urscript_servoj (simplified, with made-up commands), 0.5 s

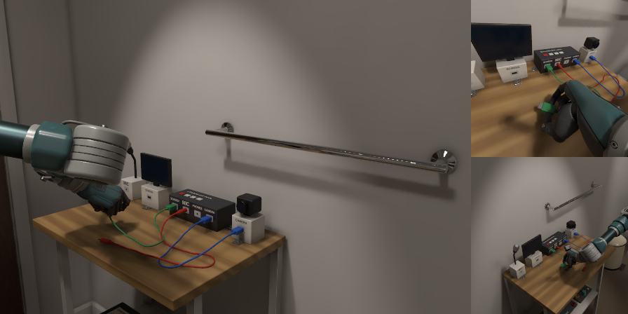R joints 72 55 -99 126 -158 85 -35, 509 -163 43, 38 28 -88, 60 -80 0, 7, tips 18 31 107, 18 62 108, 6 45 63, -10 43 56, -22 42 51. Torso joints 614. Base. Camera -181 -1005 441, 83 52 -22, 53 -85 1
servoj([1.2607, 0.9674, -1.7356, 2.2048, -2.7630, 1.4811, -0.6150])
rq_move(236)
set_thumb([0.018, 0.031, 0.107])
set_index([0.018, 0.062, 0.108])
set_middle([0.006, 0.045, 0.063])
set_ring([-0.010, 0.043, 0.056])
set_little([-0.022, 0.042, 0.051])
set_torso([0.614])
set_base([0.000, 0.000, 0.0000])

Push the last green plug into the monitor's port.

servoj([1.2957, 0.7262, -1.7069, 1.9919, -2.5923, 1.7538, -0.3534])
rq_move(255)
set_thumb([0.018, 0.040, 0.102])
set_index([0.020, 0.050, 0.102])
set_ring([-0.011, 0.043, 0.056])
set_little([-0.022, 0.042, 0.050])
set_torso([0.613])
